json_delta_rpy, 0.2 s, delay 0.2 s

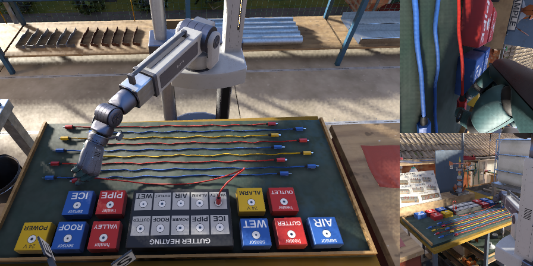R 638 -428 55, 20 -77 -61, 96 28 -5, 0, tips 16 38 121, 16 62 122, 7 32 70, -8 29 64, -16 31 55. Base. Camera 1138 -62 849, -64 4 -77, 7 100 0

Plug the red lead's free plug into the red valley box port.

{"arm": {"position": {"x": 5.0, "y": 10.0, "z": 20.6}, "rotation": {"roll": 4.1, "pitch": 0.5, "yaw": -2.6}}}
